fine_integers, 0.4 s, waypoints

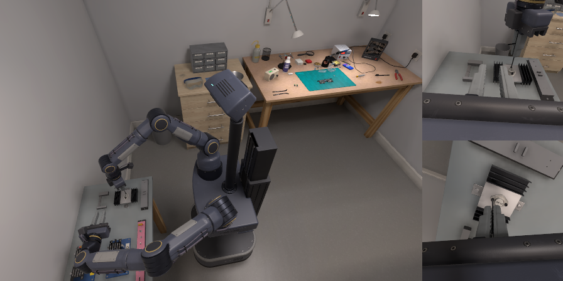R 553 -67 88, 0 0 -100, -45 89 0, 2. L 625 94 143, 1 -97 -25, -100 -1 0, 20. Base. Camera 179 595 1150, -11 -65 -75, -98 18 0
55297,-6724,8776,7233,-30563,-74,249,62453,9363,14350,13983,-13927,10826,2015,0,0,0

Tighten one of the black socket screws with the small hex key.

55310,-6540,8706,-8550,-30247,-42,0,62457,9342,14332,14035,-14006,10804,2015,-1,25,2
